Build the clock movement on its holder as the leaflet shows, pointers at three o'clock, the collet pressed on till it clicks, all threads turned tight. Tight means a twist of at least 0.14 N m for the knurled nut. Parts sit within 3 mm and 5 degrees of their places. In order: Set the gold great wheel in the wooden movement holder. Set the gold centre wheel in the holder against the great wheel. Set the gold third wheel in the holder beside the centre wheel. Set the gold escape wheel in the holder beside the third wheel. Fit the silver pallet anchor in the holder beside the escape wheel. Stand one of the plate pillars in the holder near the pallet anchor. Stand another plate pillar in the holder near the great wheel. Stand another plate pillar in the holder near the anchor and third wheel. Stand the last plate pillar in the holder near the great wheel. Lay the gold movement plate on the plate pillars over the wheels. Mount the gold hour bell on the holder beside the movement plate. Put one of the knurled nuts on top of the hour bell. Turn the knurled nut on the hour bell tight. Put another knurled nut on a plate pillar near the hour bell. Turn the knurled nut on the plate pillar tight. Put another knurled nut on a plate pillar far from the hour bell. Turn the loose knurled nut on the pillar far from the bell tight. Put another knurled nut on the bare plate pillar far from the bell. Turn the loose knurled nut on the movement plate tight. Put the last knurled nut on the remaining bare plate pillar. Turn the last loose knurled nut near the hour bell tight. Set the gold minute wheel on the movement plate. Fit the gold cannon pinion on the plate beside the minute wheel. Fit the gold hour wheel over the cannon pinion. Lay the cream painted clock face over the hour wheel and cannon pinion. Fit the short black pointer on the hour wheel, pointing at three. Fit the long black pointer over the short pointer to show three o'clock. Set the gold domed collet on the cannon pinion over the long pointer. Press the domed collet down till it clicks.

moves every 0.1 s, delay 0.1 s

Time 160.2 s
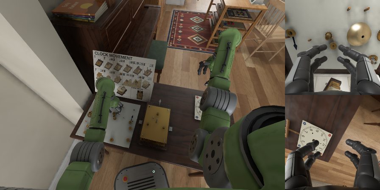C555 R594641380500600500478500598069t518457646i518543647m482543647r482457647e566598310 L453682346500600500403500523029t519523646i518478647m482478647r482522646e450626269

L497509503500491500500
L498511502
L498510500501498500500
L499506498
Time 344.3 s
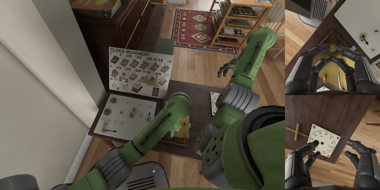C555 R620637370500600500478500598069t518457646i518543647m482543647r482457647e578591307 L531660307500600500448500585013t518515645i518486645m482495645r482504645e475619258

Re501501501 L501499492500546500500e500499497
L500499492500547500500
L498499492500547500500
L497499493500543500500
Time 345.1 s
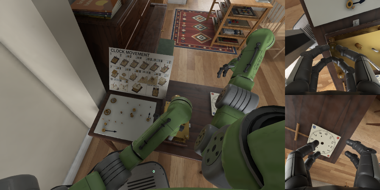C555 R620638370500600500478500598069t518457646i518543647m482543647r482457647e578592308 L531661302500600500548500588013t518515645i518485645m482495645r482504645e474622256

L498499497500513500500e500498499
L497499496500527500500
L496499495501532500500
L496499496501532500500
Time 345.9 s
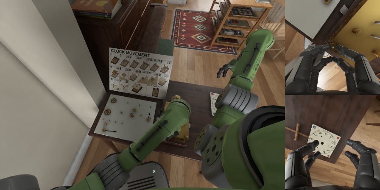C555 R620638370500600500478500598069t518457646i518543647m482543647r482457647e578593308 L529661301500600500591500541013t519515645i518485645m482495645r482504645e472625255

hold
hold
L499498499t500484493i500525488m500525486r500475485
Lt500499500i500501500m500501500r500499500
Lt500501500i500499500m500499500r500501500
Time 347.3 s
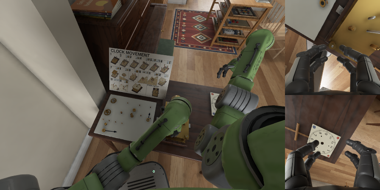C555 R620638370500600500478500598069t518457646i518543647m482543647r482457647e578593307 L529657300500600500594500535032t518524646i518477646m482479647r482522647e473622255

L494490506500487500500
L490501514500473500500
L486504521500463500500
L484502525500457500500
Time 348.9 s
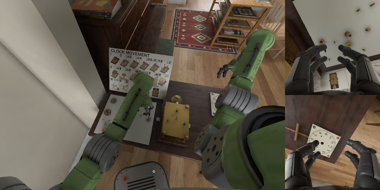C555 R620638370500600500478500598069t518457646i518543647m482543647r482457647e578593307 L497667341500600499411500546029t519522646i518477646m482478646r482522646e465614271

L473512520501457501500
L476512517501460501500
L480512514501467500500
L483513511501476500500
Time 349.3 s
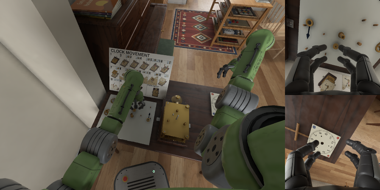C555 R620638370500600500478500598069t518457646i518543647m482543647r482457647e578593307 L487673350500600499401499486029t519522646i518477646m482478646r482522646e462612276

L489512506501488500500
L496511501
L499506499501500500500
hold
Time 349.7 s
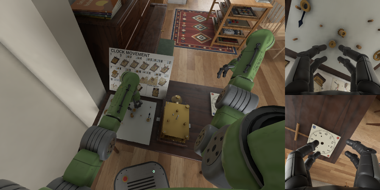C555 R620638370500600500478500598069t518457646i518543647m482543647r482457647e578593307 L483678352500600500405500470029t519522646i518477646m482478646r482522646e461613278

hold
hold
L499504498500493500500
L499508498500486500500
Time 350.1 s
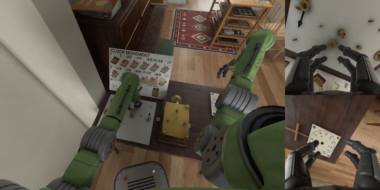C555 R620638370500600500478500598069t518457646i518543647m482543647r482457647e578593307 L483679352500600500405500469029t519522646i518477646m482478646r482522646e461614278

L499510498500490500500
L499509499
L499506499
hold
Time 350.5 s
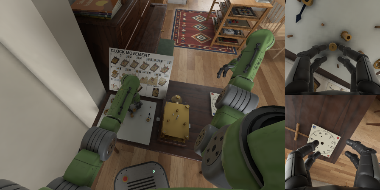C555 R620638370500600500478500598069t518457646i518543647m482543647r482457647e578593307 L483683352499600500409499458029t519522646i518477646m482478646r482522646e461615278

hold
hold
Lt500496500i500504500m500505500r500495500
hold
Lt500496500i500504500m500505500r500495500
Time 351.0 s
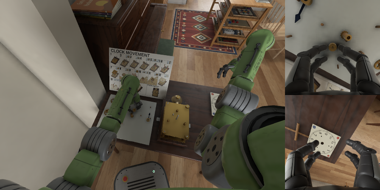C555 R620638370500600500478500598069t518457646i518543647m482543647r482457647e578593307 L483683352499600500409499458025t519520646i518479646m482480646r482520647e461615278

Lt500496500i500504500m500504500r500496500
Lt500497499i500505499m500506498r500494498
Lt500486494i500520492m500520491r500479491
Lt500478489i500531483m500531483r500469483
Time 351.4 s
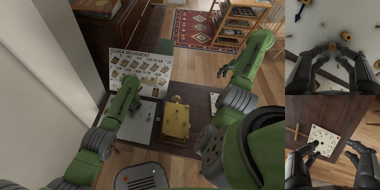C555 R620638370500600500478500598069t518457646i518543647m482543647r482457647e578593307 L483683352499600500409499458017t519516646i518483646m482487645r482513645e461615278

Lt500478489i500531483
L500495499t500479491i500529486m500519490r500481490
L500487498t500481492i500526488m500517492r500483492
L499480498t500483493i500525489m500515493r500485493
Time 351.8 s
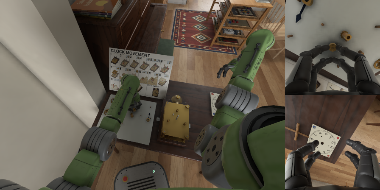C555 R620638370500600500478500598069t518457646i518543647m482543647r482457647e578593307 L483682352499600500409499458014t519515645i518485645m482495642r482505642e461615278

L499477499t500485494i500523490m500513494r500487494
L505478499500495500500t500488495i500518493m500509496r500491496
L517482498500487500500t500491497i500514495m500505498r500495498
L528484497500480500500t500493497i500510496m500501499r500499499
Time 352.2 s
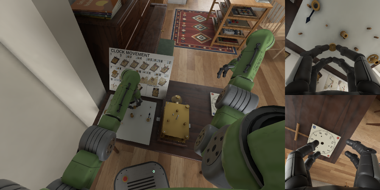C555 R620638370500600500478500598069t518457646i518543647m482543647r482457647e578593307 L485673352500600500412500453015t519515646i518484646m482494643r482506643e461611278

L535482497500475500500t500495498i500508497m500499500r500501500
L539480497500473499500t500496499i500505498m500497501r500503501
L540480496500472499500
L539480496500472499500t500494498i500508498m500501500r500499500e520484509
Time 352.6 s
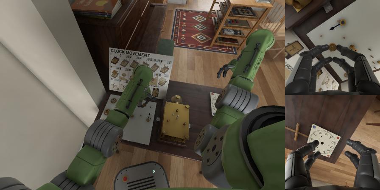C555 R620638370500600500478500598069t518457646i518543647m482543647r482457647e578593307 L500666351500600500435500424017t519516646i518484646m482492644r482508644e467605280

Re501499501 L539480496500472500500m500501500r500499500e521489509
L540480495500473500500t500495498i500507498m500500501r500501500
L540480495500473499500t500497499i500505498m500498501r500502501
L536482495500475499500t500498499i500504499m500496501r500504501
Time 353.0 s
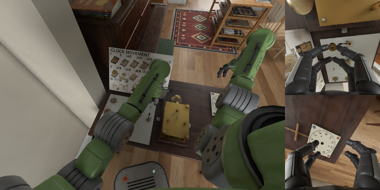C555 R620638370500600500478500598069t518457646i518543647m482543647r482457647e578592307 L518657350499600500471500404016t519516646i518483646m482492644r482508644e477597283

L528486496500480499500i500503499m500496501r500504501
L517495497500488499500t500498499i500502499
L506506498t500496498i500506498m500502499r500498499
L500509499501499500500t500492497i500511496m500507497r500493497
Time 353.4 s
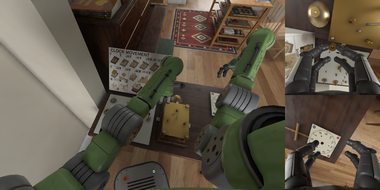C555 R620638370500600500478500598069t518457646i518543647m482543647r482457647e578592307 L528653349500600499496499400017t519516646i518483646m482488645r482512645e483590285

L499505499t500489496i500517494m500512495r500487495
Lt500487495i500519492m500513494r500487494
L499499498500500499500m500509496r500491496
L499499498t500490496i500515494m500506498r500495498
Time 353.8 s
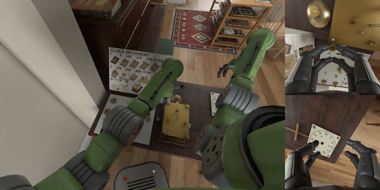C555 R620638370500600500478500598069t518457646i518543647m482543647r482457647e578592307 L529655349499600500496500400015t519515646i518484646m482494643r482506643e484591285

Lt500492497i500512495m500503499r500497499
L503499498t500494498i500509497m500501500r500500501
L509499498t500495499i500508498m500499501r500501501
L510499498t500496499i500506498m500498501r500502501
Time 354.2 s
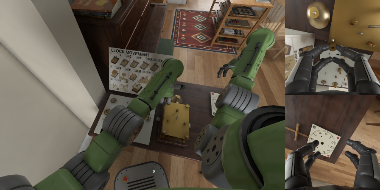C555 R620638370500600500478500598069t518457646i518543647m482543647r482457647e578592307 L530655349500600500496500400016t519516646i518484646m482493644r482507644e484591285

L505501498t500496499i500505499m500497501r500503501
Lt500497499i500504499m500497501r500504501
L499501499t500498499i500503499m500496501
L499501499i500503499r500503501
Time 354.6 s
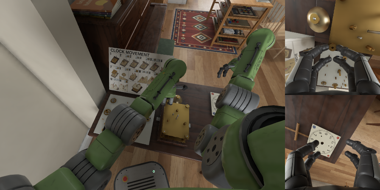C555 R620638370500600500478500598069t518457646i518543647m482543647r482457647e578592307 L532656348500600500496500400017t519516647i518483647m482490645r482510645e486591286

L499502498i500502499m500497501
L499502498i500503499m500499501
L499503499t500496499i500506498m500502499r500498499
L499502499t500495498i500508497m500505498r500496498
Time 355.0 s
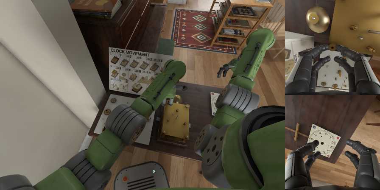C555 R620638370500600500478500598069t518457646i518543647m482543647r482457647e578592307 L532657348500600500496500400018t519516646i518483647m482487646r482512645e486591286

Lr500497499
Li500507498m500502500
hold
hold
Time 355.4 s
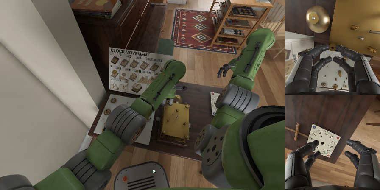C555 R620638370500600500478500598069t518457646i518543647m482543647r482457647e578592307 L532658348500600500496500400017t519516646i518483646m482491644r482509644e486592286

L499502499t500496499i500506498m500499500
Re501499502 L499505499t500497499i500505498m500498500r500501500e501506502
Re501498501 L499505498i500504499m500497501r500502501e501509501
L499504499500504500500t500498500r500503501
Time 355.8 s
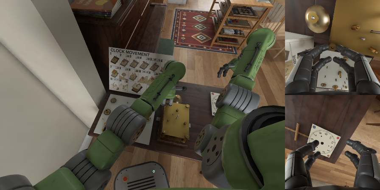C555 R620637370500600500478500598069t518457646i518543647m482543647r482457647e578591307 L532659348500600500496500400017t519516646i518483646m482490645r482509644e486592286

L500501502500524500500t500497499i500505498m500499500r500501500
L501501505500546500500t500496499m500501499
L503501507500557500500t500497499i500504499m500500499
L505500506501559500500t500496499i500506498m500501500r500499500
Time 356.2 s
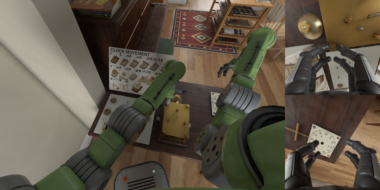C555 R620637370500600500478500598069t518457646i518543647m482543647r482457647e578590307 L533659351500600500452500412017t519516647i518483646m482489645r482511645e487594288

L506499504501559500500t500494498i500508498m500503499r500497499
L507500503500559500500t500492498i500510497m500505499r500495499
L508500501500558500500t500494498i500509497m500503499r500497499
L508499499500558499500t500495498i500506498m500499500r500500501
